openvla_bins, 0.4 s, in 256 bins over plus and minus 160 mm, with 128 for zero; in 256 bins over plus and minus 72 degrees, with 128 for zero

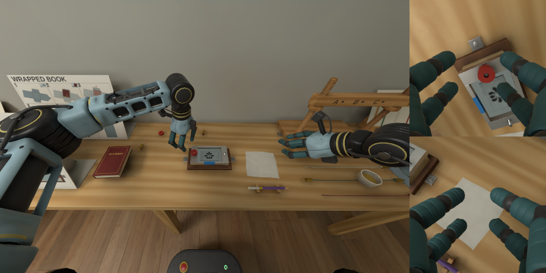R 288 26 471, -35 5 94, 87 -36 34, 24, tips 19 -20 131, 19 20 131, -19 20 131, -19 -20 131. L -81 21 534, -6 67 74, 42 -65 63, 42, tips 18 29 131, 19 -29 131, -19 -29 131, -19 29 131. Base. Head 0 46. Camera 1338, 0 -69 -72

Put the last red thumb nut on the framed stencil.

128 128 128 128 128 128 54 128 128 128 128 128 128 128 128 128 128 128 128 101 120 136 127 71 86 97 128 128 128 128 128 128 128 128 128 128 128 128 128 128 128 128 128
